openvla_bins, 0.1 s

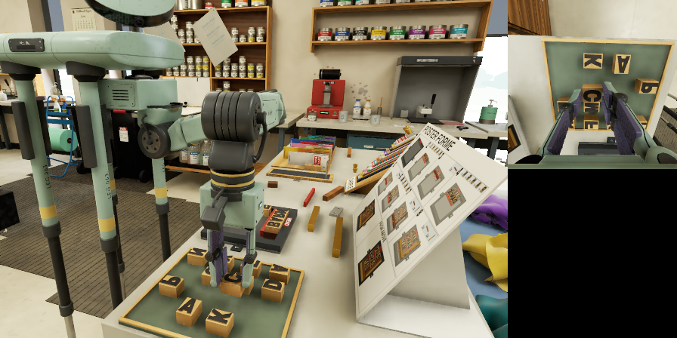R -33 164 497, -2 96 29, -96 -10 27, 33. Base. Camera 365, 2 -96 -29

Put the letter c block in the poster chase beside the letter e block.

130 120 143 128 128 128 60 128 128 128
